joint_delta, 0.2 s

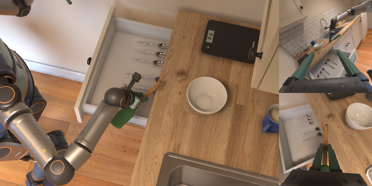R joints 86 85 -83 115 -99 58 16, 480 -363 223, 56 16 -81, 29 -96 1, 16. L joints 42 7 4 108 85 -98 129, 449 57 384, 14 -97 -21, -93 -5 -37, 80. Torso joints 328. Camera 82 -1012 1740, 23 39 -89, 86 -50 0

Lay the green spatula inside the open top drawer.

R492464499579385554720485
